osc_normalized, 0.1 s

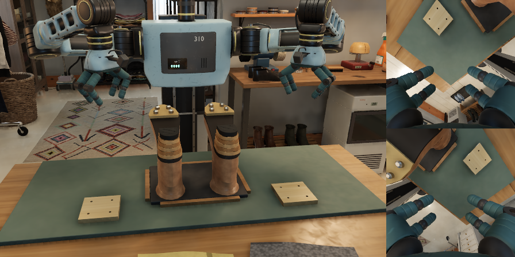R 457 -257 1128, -2 0 -100, 70 -71 -1, 53, tips 19 -35 118, 19 35 118, -19 35 117, -19 -35 117. L 468 275 1125, 0 0 -100, -71 -70 0, 54, tips 19 35 118, 19 -35 118, -19 -35 118, -19 35 118. Base. Camera 1311 -145 1383, -92 12 -37, 13 99 0

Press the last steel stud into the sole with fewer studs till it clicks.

[0.009, -0.011, -0.016, 0.000, 0.000, 0.000, 0.04, 0.000, 0.000, 0.000, 0.000, 0.000, 0.000, 0.000, 0.000, 0.000, 0.000, 0.000, 0.000, 0.000, 0.000, 0.000, 0.000, 0.000, 0.000, 0.03, 0.000, 0.000, 0.000, 0.000, 0.000, 0.000, 0.000, 0.000, 0.000, 0.000, 0.000, 0.000, 0.000, 0.000, 0.000]
